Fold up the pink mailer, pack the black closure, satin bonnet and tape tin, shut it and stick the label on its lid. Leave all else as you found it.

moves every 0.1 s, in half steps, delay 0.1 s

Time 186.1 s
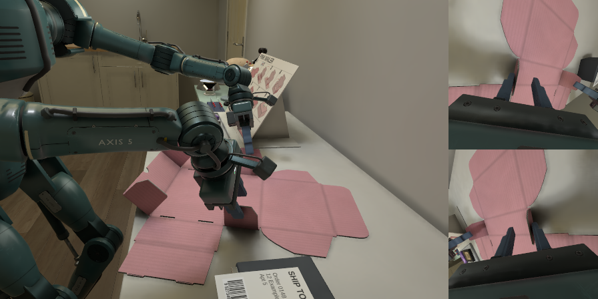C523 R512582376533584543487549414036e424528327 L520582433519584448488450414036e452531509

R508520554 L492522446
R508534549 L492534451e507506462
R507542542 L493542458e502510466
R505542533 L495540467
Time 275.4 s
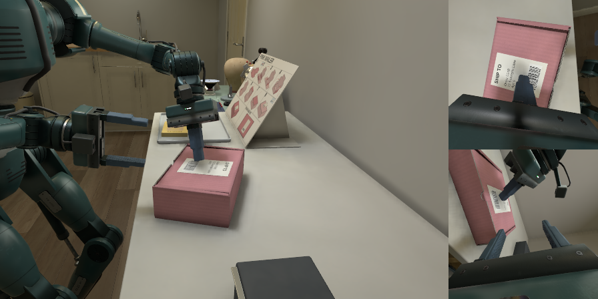C523 R464558390599514510514401498080e407530312 L487575408518591462405526515000e455530500

L496530501
L500518500
L500502500
L500482500501502502540
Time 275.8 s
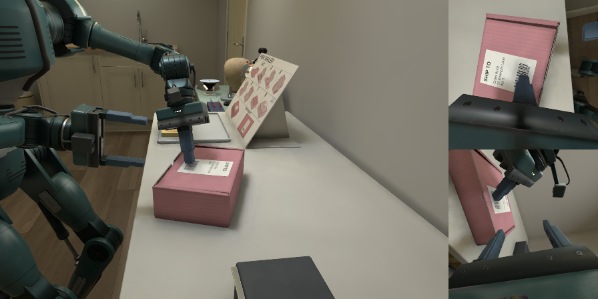C523 R464558390599513510514401498080e407530313 L483577409519590462405526515000e454532502

L499454517501502502540e506472516
L497432540500500500540e503460537
L497434564500500500540
L499448578500500500540
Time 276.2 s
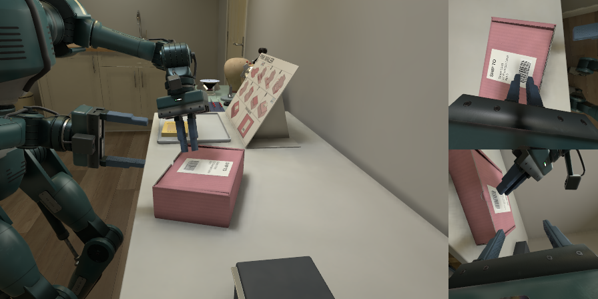C523 R464558390599514510514401498080e407530312 L483569412518591462405526516018e454527505

L500458585500500500540
L499460586500500500534
L497462585
L499462584
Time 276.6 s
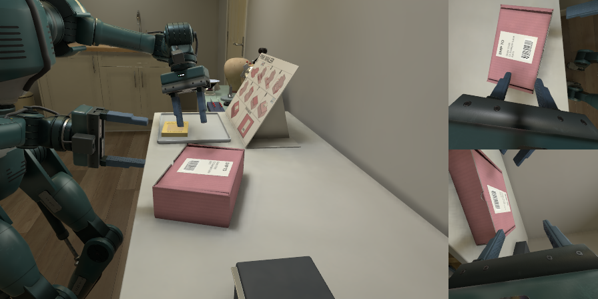C523 R464558390599514510514401498080e407530313 L483559429518591462405526516054e450522521

L500474561
L500488527
hold
hold
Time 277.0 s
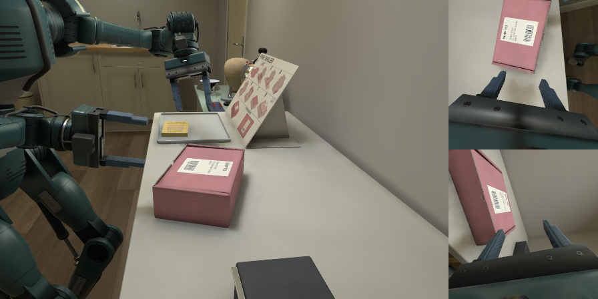C523 R464558390599514510514401498080e407530313 L482553442518591462405526516070e445520530

hold
hold
hold
hold
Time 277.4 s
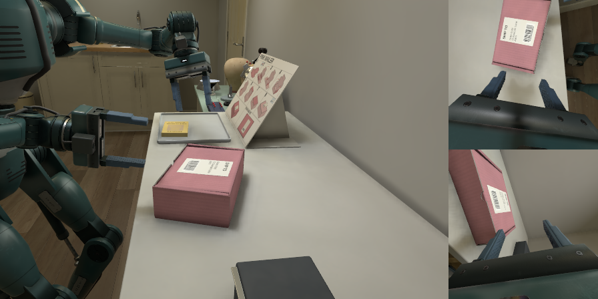C523 R464558390599514510514401498080e407530313 L482553442518591462405526516070e445520530

hold
hold
hold
hold
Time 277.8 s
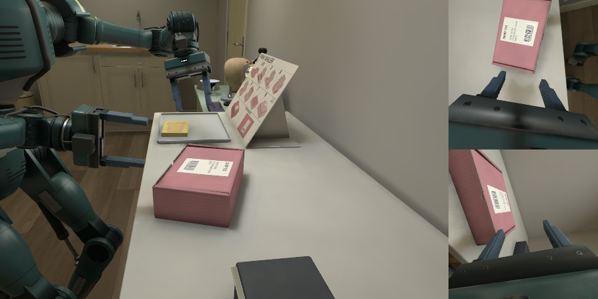C523 R464558390599514510514401498080e407530313 L482553441518591462405526516070e445520530

done
